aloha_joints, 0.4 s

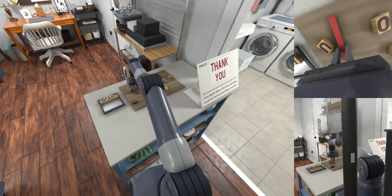R joints -6 76 24 0 80 -14, 730 74 23, 0 0 -100, 34 -94 0, 16. Torso joints 502. Base. Head -12 47. Camera 20 137 688, 67 -14 -73, -21 -98 0
[-0.109, 1.325, 0.418, 0.001, 1.394, -0.242, 0.15, 0.502, 0.000, 0.000, 0.000, -0.208, 0.821]

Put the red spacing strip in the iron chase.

[-0.108, 1.314, 0.419, 0.001, 1.404, -0.242, 0.00, 0.502, 0.000, 0.000, 0.000, -0.206, 0.821]
